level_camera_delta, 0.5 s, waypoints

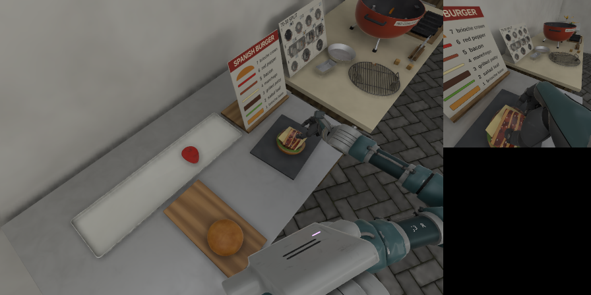R 327 760 602, -50 82 27, 47 -1 88, 29, tips 15 17 124, 15 77 125, 6 43 74, -9 40 66, -21 39 60. Base. Camera 878, 3 83 56, 100 -4 0

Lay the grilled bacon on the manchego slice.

R506477488500500500500t500500500m500500499r500500500l500500500 B501500500
